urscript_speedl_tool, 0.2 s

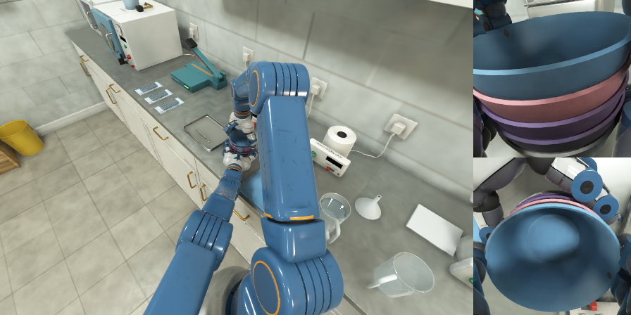R 21 599 623, 1 100 0, -68 1 74, 102, tips 0 -65 118, 15 58 118, -15 61 118. L 18 656 608, 21 12 97, 97 11 -22, 102, tips 0 66 118, 15 -61 121, -15 -56 117. Camera 719, 0 76 65, 100 0 0

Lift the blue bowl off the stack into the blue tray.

speedl(in_tool([0.000, 0.000, 0.000, 0.00, 0.00, 0.00]), a=5) # right
rq_move(61) # right
set_thumb([0.000, 0.000, 0.000]) # right
set_index([0.000, 0.000, 0.000]) # right
set_middle([0.000, 0.000, 0.000]) # right
speedl(in_tool([0.000, 0.000, 0.000, 0.00, 0.00, 0.00]), a=5) # left
rq_move(61) # left
set_thumb([0.000, 0.000, 0.000]) # left
set_index([0.000, 0.000, 0.000]) # left
set_middle([0.000, 0.000, 0.000]) # left
